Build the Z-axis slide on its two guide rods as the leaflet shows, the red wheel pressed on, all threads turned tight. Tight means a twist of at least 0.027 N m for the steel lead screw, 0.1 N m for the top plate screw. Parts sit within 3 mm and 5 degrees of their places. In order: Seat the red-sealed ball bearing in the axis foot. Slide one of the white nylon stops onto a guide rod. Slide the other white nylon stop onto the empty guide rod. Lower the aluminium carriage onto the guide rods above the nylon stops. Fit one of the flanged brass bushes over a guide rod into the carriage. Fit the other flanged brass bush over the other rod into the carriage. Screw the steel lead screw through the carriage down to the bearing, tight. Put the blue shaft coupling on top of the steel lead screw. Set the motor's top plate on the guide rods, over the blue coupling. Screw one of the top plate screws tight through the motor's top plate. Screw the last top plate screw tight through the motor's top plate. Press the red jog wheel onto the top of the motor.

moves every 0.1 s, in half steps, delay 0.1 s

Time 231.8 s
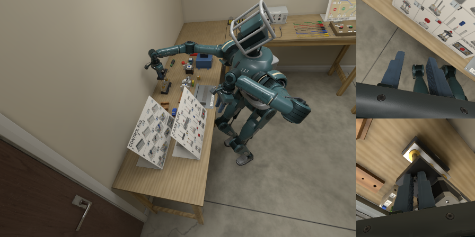C550 R429730556501600503448498586009e498689581 L529693416469595495483500599035e601659372

R500502500501602504500
R500502500501604504500
R500502500503604503500
R500502500503604503500
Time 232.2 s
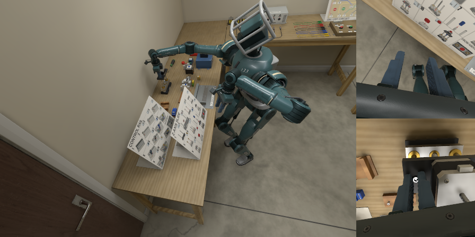C550 R429730556501600503523496597009e498689581 L529693416469595495483500599035e601659372

R500502500501604504500
R499502498501602504500e501496502 Le500502500
R499502498501602504500
R499502498501604504500
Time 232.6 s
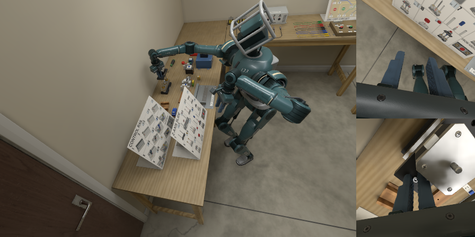C550 R429730556501600504584497554009e498689581 L529693416469595495483500599035e601659372

R499502498501604504500
R499502498501604504500
R499502496502604506500
R497502497502602506500
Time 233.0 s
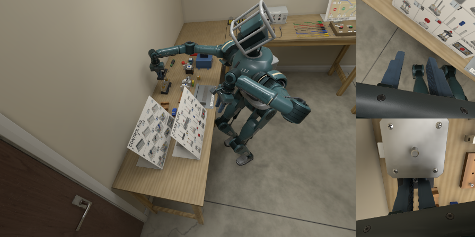C550 R430730556501600504598500479009e498690581 L529693416469595495483500599035e601659372

R497502497499602504500
R497502497499596504510
R497502497501562504508
hold
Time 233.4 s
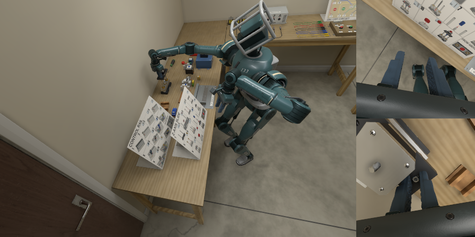C550 R430731556501600504566502425017e497690581 L529693416469595495483500599035e601659372

hold
hold
R499492496500486500500
R500486492499466498500
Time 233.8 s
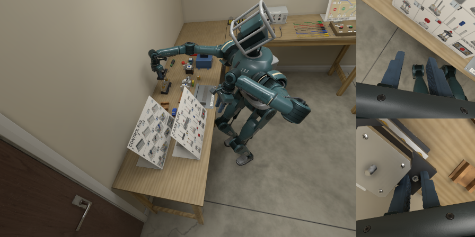C550 R429730555501600504568502427017e497690580 L529693416469595495483500599035e601659372

R500488492499438498500
R501496498499414496500
R500500500497402497500
R500500500497400497500
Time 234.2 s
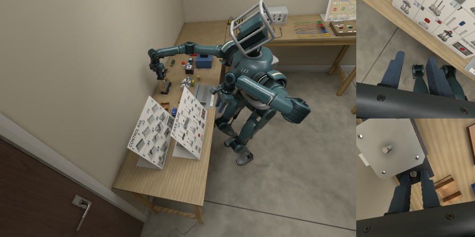C550 R429729554501600504597500476017e497689580 L529693416469595495483500599035e601659372

R500500500499398496500
R500498500499398496500
R500500500499400496500
R500500500499400496500
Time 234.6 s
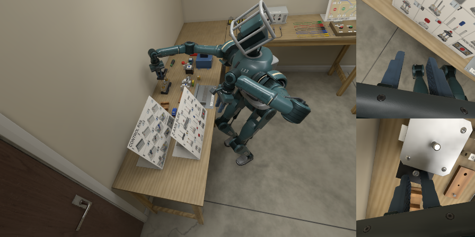C550 R430728554501600504587497549017e497689580 L529693416469595495483500599035e601659372

R498500501499400496500
R498500501499400496500
R500500500499398496500
R500500500499400496500
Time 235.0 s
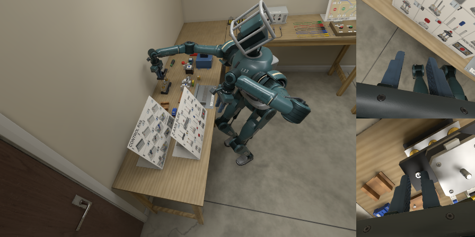C550 R429728554501600504530496595017e497688580 L529693416469595495483500599035e601659372

R500500500499400496500
R500500500497400497500
R500500500497398497500
R500500500499406496500
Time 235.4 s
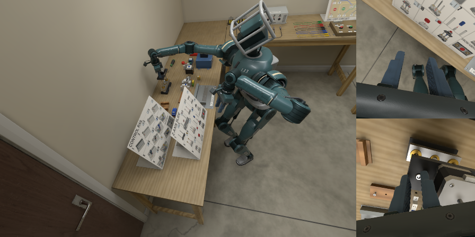C550 R429728554501600503457497590017e497688580 L529693416469595495483500599035e601659372

R500500500499442498500
R500500500500478500500
hold
hold
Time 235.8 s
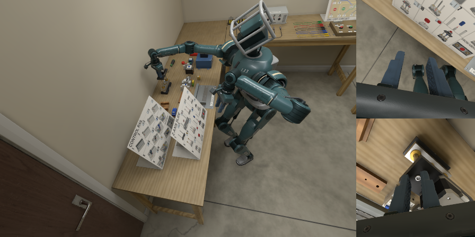C550 R429728554501600504434498575017e497688580 L529693416469595495483500599035e601659372

R501512504496502501500
R501522510492502502500
R501516510
R499506502
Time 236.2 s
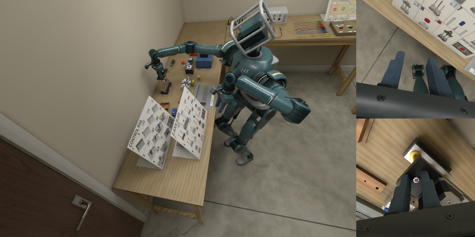C550 R430731555499600500435500576017e499689583 L529693416469595495483500599035e601659372

hold
hold
R499506502500500500483
hold
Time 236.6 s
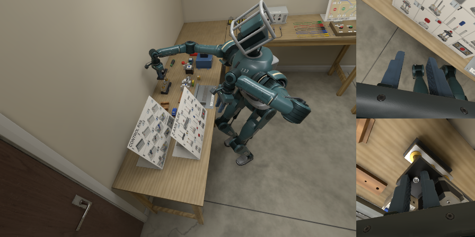C550 R429731555500600500435500576015e499689583 L529693416469595495483500599035e601659372

hold
R501508502
R501508502502506499500
R501508502501540498500
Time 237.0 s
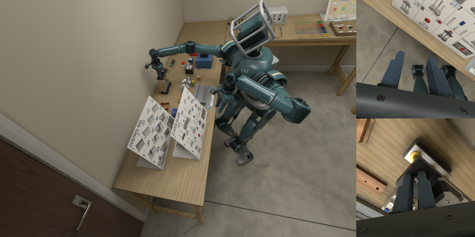C550 R429731555499600500436500577009e499689583 L529693416469595495483500599035e601659372

R501508502501576498500
R501508502500594500500
R501508502500598500500
R501508502499598498500
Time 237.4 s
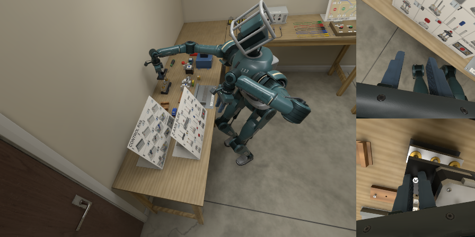C550 R429731556499600500493500600010e499690583 L529693416469595495483500599035e601659372

R500508500501598498500
R500508500502598499500
R500508500500598500500e501498502
R500508500500598500500
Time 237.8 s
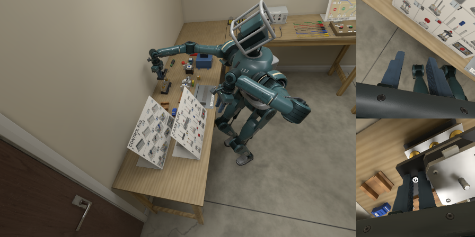C550 R430731556500600500560500580010e498690583 L529693416469595495483500599035e601659372

R500508500500598500500
R500508500500600500500
R500508500500596500500
R500506500499580498500
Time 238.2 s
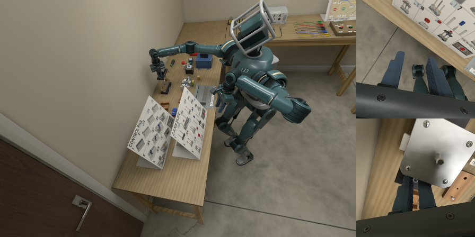C550 R430731556499600500598501522010e499690583 L529693416469595495483500599035e601659372

R499504498499566498500
R498504499500558500500
R498502501500554500500
R498502501500542500500
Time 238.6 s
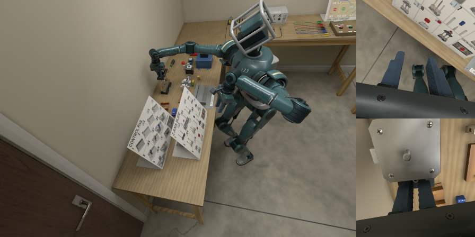C550 R430731556500600500598500479009e498690583 L529693416469595495483500599035e601659372

R498502501500528500500
R498502501500516500500
hold
hold
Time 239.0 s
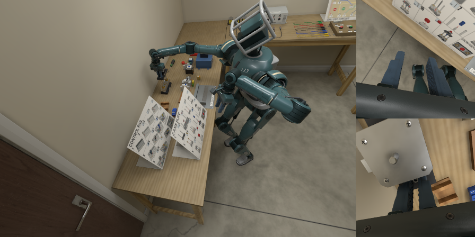C550 R430731556500600500594500466009e498690583 L529693416469595495483500599035e601659372

R498502501500522500500
R498502501500540500500
R498502501502538499500
R498502501502528499500
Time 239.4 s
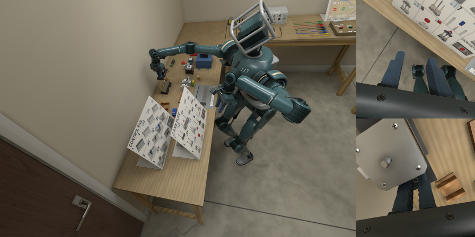C550 R430731556500600500585500448009e498691583 L529693416469595495483500599035e601659372

R498502501500516500500
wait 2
R498502501500500500510
R498502501500500500508
hold
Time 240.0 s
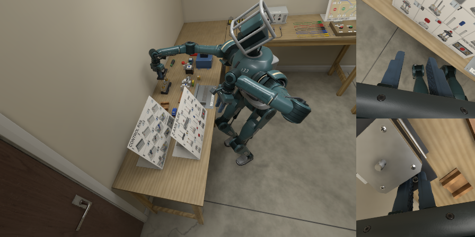C550 R430731556500600500581500442009e498691582 L529693416469595495483500599035e601659372

hold
hold
hold
R500500500
R500484500
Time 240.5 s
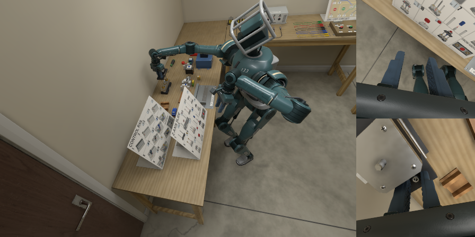C550 R430731556500600500581500442017e498691582 L529693416469595495483500599035e601659372

R503466495500498500500
R513466478500488500500
R524478458500478500507
R535500447500470500500
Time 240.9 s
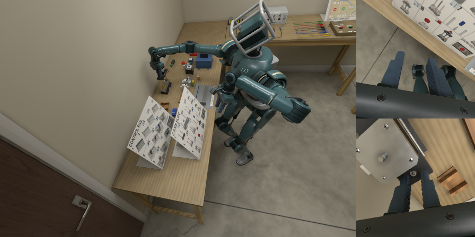C550 R431725553500600500585500447018e498689582 L529693416469595495483500599035e601659372

R545518444500468500500
R552538446500466500500
R555548452500466500500
R558556453500466500500
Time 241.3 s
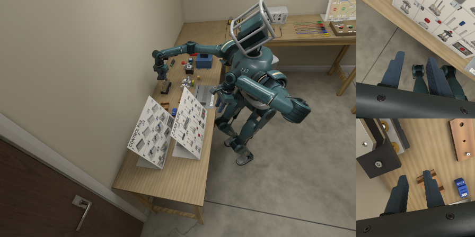C550 R442730541500600500595500469024e500693586 L529693416469595495483500599035e601659372

R558556453500466500500e511520518
R558560453499466498500e507518511
R556562456499466498500
R554566456499466498500
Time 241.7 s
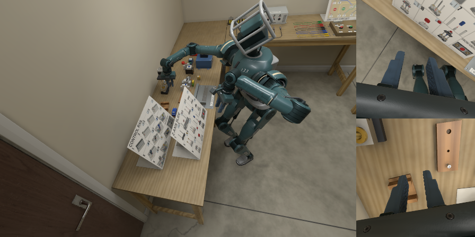C550 R454743531500600501600500494024e502698589 L529693416469595495483500599035e601659372

R551568459500466500500
R548566462498468501500
R543560468498472501500
R532548475500478500500
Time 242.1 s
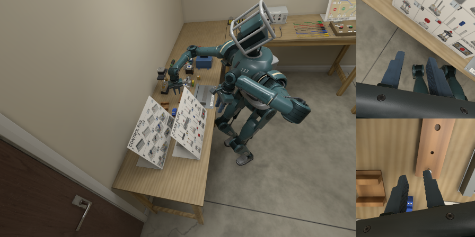C550 R465757523500600500598500519024e502704588 L529693416469595495483500599035e601659372

R522534482500484500500
R512516492
R504504499
hold
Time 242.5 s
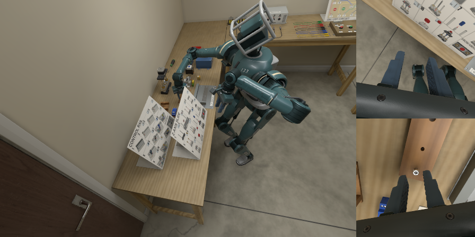C550 R470763519500600500596500528024e502705588 L529693416469595495483500599035e601659372

hold
R498514501
R499526502
R501528502
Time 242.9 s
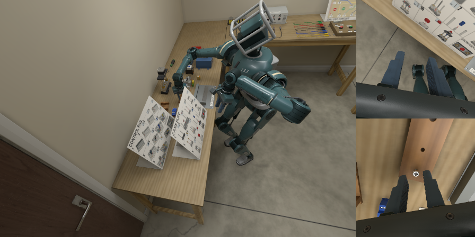C550 R470766520500600500596500528024e503706588 L529693416469595495483500599035e601659372

R501522502
R500512500
hold
hold
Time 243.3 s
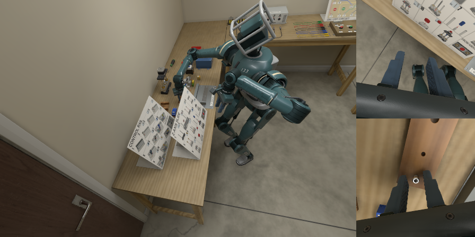C550 R470769520500600500596500528024e503708587 L529693416469595495483500599035e601659372

R502500499499500498476
hold
R500500500
hold
hold
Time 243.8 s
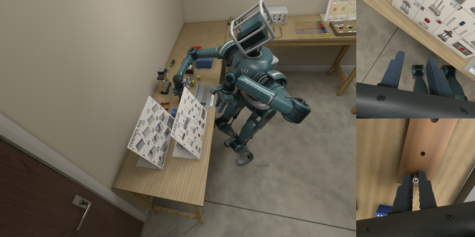C550 R470769520500600500596500528010e503708587 L529693416469595495483500599035e601659372

hold
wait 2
R500478500
R499452502500496500500
R491428511500486500500
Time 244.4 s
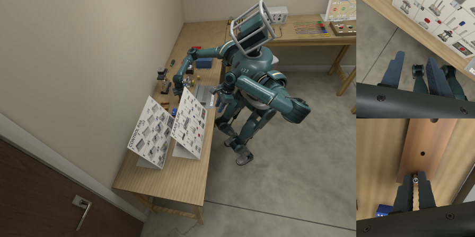C550 R470766520500600500596500528009e503706588 L529693416469595495483500599035e601659372

R483414521502476499500
R478404527500470500500
R477404531500464500500
R475406536500462500500e504456514
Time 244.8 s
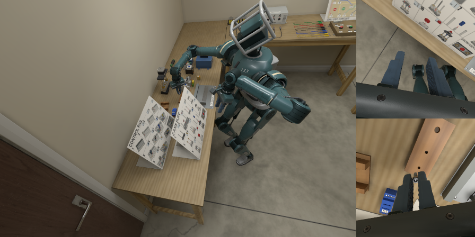C550 R466747524500600500589500546009e503698590 L529693416469595495483500599035e601659372

R474412540500462500500
R473420547500462500500
R474432557500464500500
R473446568500464500500
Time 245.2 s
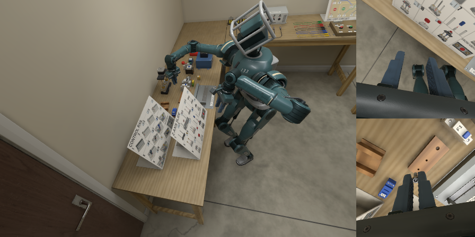C550 R460729534500600500572500569009e504691593 L529693416469595495483500599035e601660372

R471456574502462499500
R469468585502462499500
R471476591500462500500
R470482595500462500500
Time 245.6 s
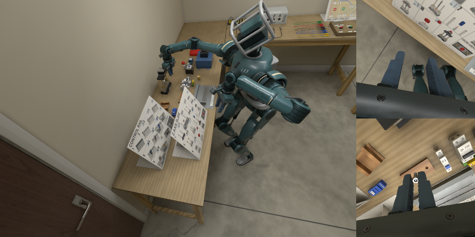C550 R454720551501600500550500586009e508689598 L529693416469595495483500599035e601660372

R469484598500462500500
R469486598500462500500
R470488593501462502500
R472494578501462502500
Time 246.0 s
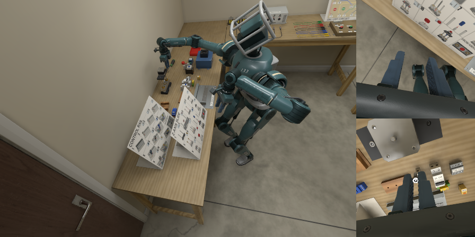C550 R447716572501600499524501597009e511687601 L529693416469595495483500599035e601660372

R471500562502462501500
R471510537502462499500
R471518514500462500500
R472524497501464502500
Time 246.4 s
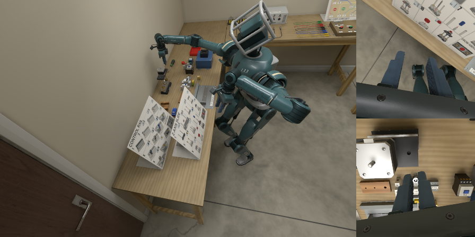C550 R440717583501600500496500600009e509687599 L529693416469595495483500599035e601660372

R476526488501466502500
R482522486500474500500
R489516491500482500500
R495508495
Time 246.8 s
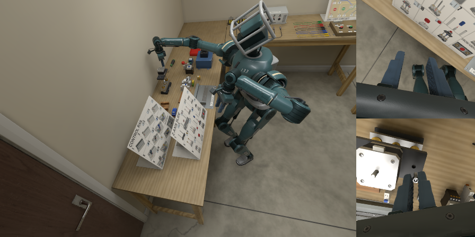C550 R436722581500600500474500597009e506688596 L529693416469595495483500599035e601660372

hold
R500500500500500500500
hold
R500502500
R500510500
R500518500
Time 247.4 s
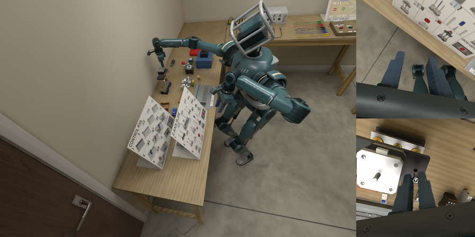C550 R435723581500600500472500596009e506688596 L529693416469595495483500599035e601660372

R501518502
R500518500
R500516500
R500516500
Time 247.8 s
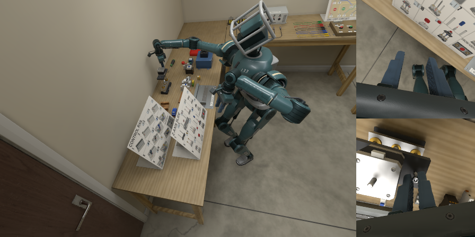C550 R435727581500600500472500596009e507690597 L529693416469595495483500599035e601660372

R500518500
R500516500
R500510500
hold
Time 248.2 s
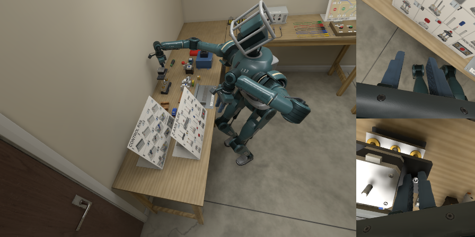C550 R435730581500600500472500596009e507691597 L529693416469595495483500599035e601660372

hold
R498504501500542500500
R498504501500586500500
R498504501500604500500
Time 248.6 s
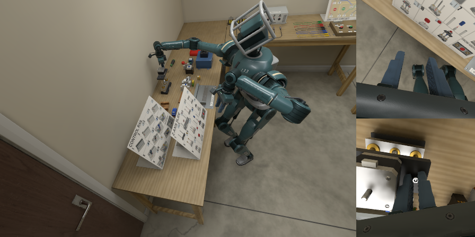C550 R435730581500600500502500600009e507691597 L529693416469595495483500599035e601660372

R498504501500604500500e499498498
R498504501502606499500
R498504501502606499500
R498504501500606500500
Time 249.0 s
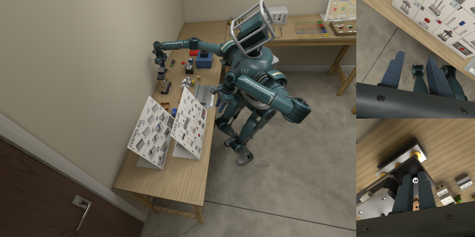C550 R435730581500600500571500570009e507691597 L529693416469595495483500599035e601659372

R498504499500604500500
R498504499502604499500
R498504499502606499500
R498504499501606502500
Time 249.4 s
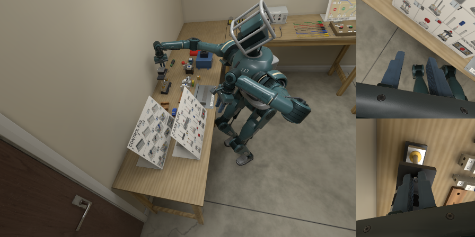C550 R436730581501600500600499500009e507692597 L529693416469595495483500599035e601659372

R498504499501604502500
R498504499500604500500e499498502
R498504499500600500510
R496504499500562500508
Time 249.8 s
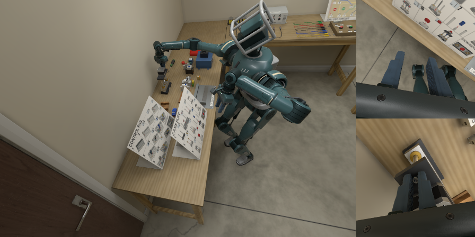C550 R436730581500600500572500431010e507692597 L529693416469595495483500599035e601660372

R496504499500522500500
hold
R500498500500498500500
R501488504496486501500
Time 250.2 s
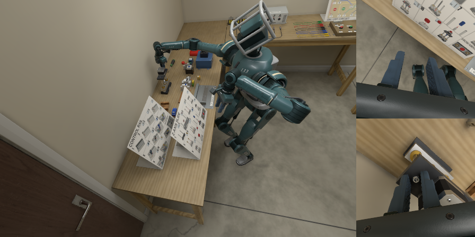C550 R435731581501600500566500425017e507692597 L529693416469595495483500599035e601659372

R502478508492468502500
R502482508495436504500
R502494501499410504500
R500500500499398504500
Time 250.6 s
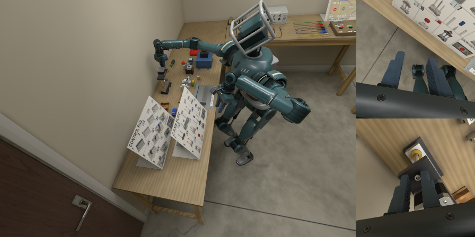C550 R436727582499600497592499460017e508691598 L529693416469595495483500599035e601659372

R500502500501396502500
R500500500501396504500
R500500500501396504500
R501500502501396504500
